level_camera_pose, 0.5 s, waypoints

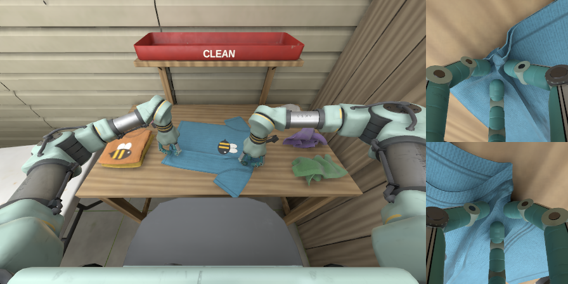R 162 527 354, 0 100 0, -17 0 -99, 19, tips 0 -18 144, 14 9 144, -15 9 144. L -186 527 414, 0 100 1, 17 -1 99, 18, tips 0 18 144, 15 -8 144, -14 -8 144. Base. Head 0 48. Camera 540, 0 75 67, 100 0 0
R540632338500600500483500401019t500500500i500500500m500500500 L454632353500600501517499599018t500500500i500500500m500500500 B500500500 E500500

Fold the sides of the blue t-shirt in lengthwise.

R541632338500600500483500401048t500487503i514508504m486508504 L454633353500600500517500599048t500513503i514492503m486492503
